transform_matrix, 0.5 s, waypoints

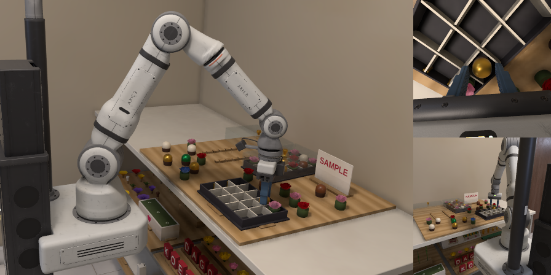R 486 -203 835, 1 0 -100, 71 71 0, 43. Base. Camera -265 -1177 1404, 46 83 -31, 88 -47 6
matrix: -0.706 0.708 0.007 0.486 0.708 0.706 -0.001 -0.203 -0.006 0.004 -1.000 0.835; gripper: 0.043
base: 0.000 0.000 0.000

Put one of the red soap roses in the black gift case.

matrix: -0.706 0.709 0.007 0.488 0.709 0.706 -0.001 -0.202 -0.005 0.004 -1.000 0.849; gripper: 0.050
